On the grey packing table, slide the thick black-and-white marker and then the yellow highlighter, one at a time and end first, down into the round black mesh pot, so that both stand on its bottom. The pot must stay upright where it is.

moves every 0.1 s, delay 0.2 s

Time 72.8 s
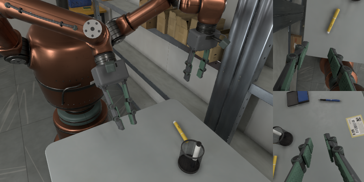C536 R484607361528584455415500447031e382527395 L557607418497600507407500462050e550543502

R433491486513502508500e447510487 L492544474e500511470
R433491486513502508500e448518484 L493545475501503500500e500512471
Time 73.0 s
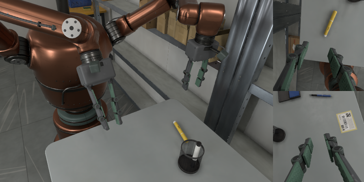C536 R476605360525587459415500448031e373528393 L556613414497600508407500464050e549545496

R433491486512502508500 L493546477501503500500e499514471
R433491485512502508500 L494546478501504501500e500517472
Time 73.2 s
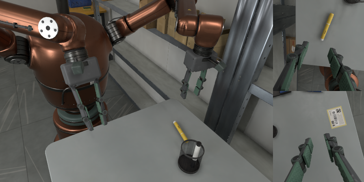C536 R465603358521591465414500449031e363530390 L555620409497600509406500466050e549547491

R433492485512502508500 L495547481e500517473
R434492485512502507500 L496546484501503501500
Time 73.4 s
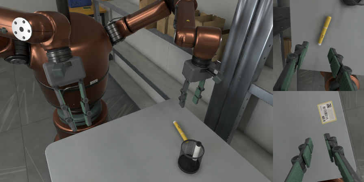C536 R451602355516595473413500450031e355533389 L553630404497599510405500468050e549549486

R436493486511501507500 L497545487500503500500
R442495487509501506500 L498541491
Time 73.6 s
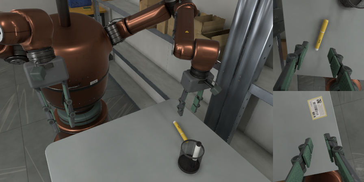C536 R440600353512597479413500451031e348535388 L553638401496599511405500470050e549552481

R452496489506501504500 L499534494
R469497493 L500521498500500500500
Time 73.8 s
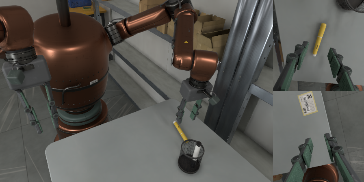C536 R432599351510598484413501451031e341538388 L552644400496599512404500471050e549556478

L499509500500500500500
hold
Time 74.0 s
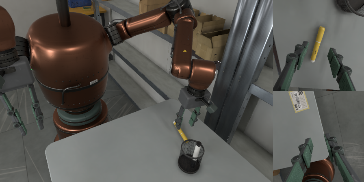C536 R423598349508599487412501452031e337540389 L552651399496599512404500471050e550558477

L500500500
R500500500500500501500
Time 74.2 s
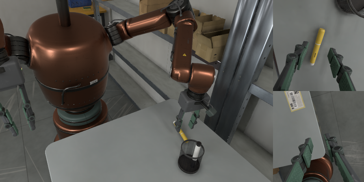C536 R422598348508599487412501452031e336540389 L552651399496599512404500472050e550558476

hold
L502501494503500501500
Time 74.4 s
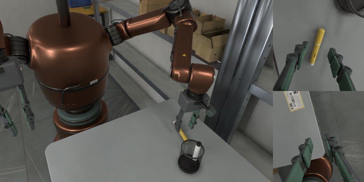C536 R422598348507599487412500452031e336540389 L552651399496599512404500472050e550558476

L507504483508501502500e486514462
Re501500500 L507511478511501503494e480523449
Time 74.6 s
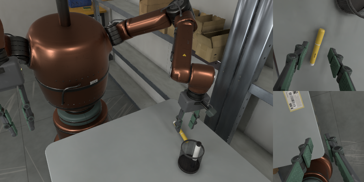C536 R422598348507599487412500452031e337540389 L552651399496599512404500472050e549559476

R500500500 L505521483511501503500e482525456
L501527493507500502490
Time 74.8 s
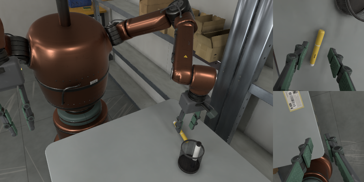C536 R422598348507599487412500452031e337540389 L554652394494598519404500472048e546562467

L501525499
L500518500501500500467
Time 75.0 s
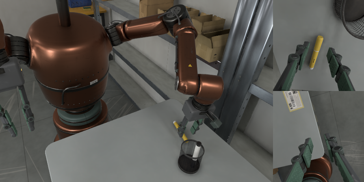C536 R422599348507599487412500452031e337540389 L554656392493597523404500472043e544566461

L500511500
L499505500
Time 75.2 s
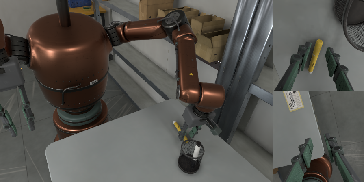C536 R422598349507599487412500452031e337540389 L554660393492597525404500472037e544569460

hold
hold
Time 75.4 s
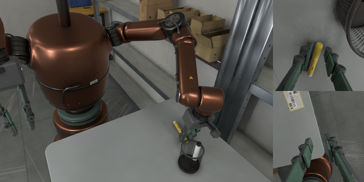C536 R422598348507599487412500452031e337540389 L554662392493596525404500472023e544570459

hold
L500487500497499499500
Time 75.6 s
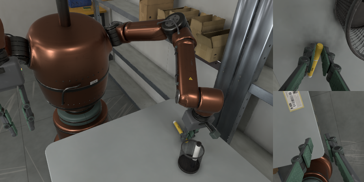C536 R422598349507599487412500452031e337540389 L554662392493596525404500472016e544569459

L500474499494498498500
L500465498488496496500e508470531
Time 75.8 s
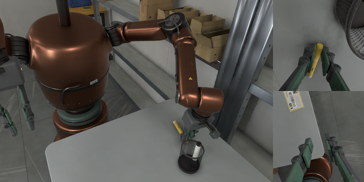C536 R422598348507599487412500452031e337540389 L554662392493596525404500472016e544569460

L500465498483494495500e511466540
L500469497481493493500
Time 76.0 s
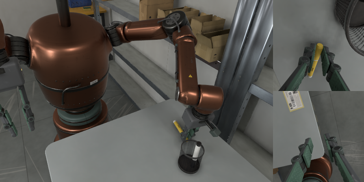C536 R422598348507599487412500452031e337540389 L554656392495598519404500470016e545564464

L500470497480493493500
L498470496479493492500
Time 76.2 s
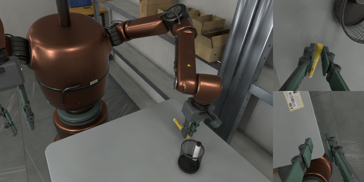C536 R422598348507599487412500452031e337540389 L554650392498600508406501467016e547558472

L498471495479492492500
L498470495479492492500
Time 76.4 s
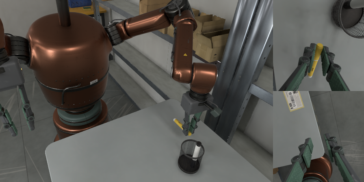C536 R422598349507599487412500452031e337540389 L554647391501600499407501464016e549554480

L498470495480493491500e503484538
L498470494480493490500e501485534
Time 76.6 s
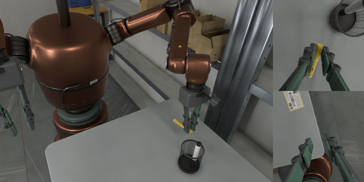C536 R422598348507599488412500452031e337540389 L554642390507599487409501459016e551551487

L497471493480493490500
L497471492481493490500
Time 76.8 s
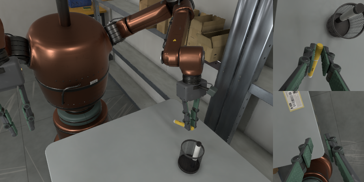C536 R422598349507599487412500452031e337540389 L554637389513596475411500455016e551548493

L497472492481493489500e506502523
L497472491481493488500e508508518
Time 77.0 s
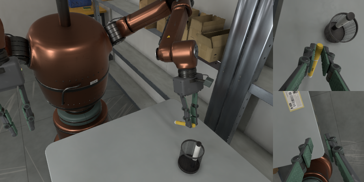C536 R422598348507599487412500452031e337540389 L554632388520592465413500451016e551547498

L496472490481493488500e508511512
L496471489481493488500e505508506
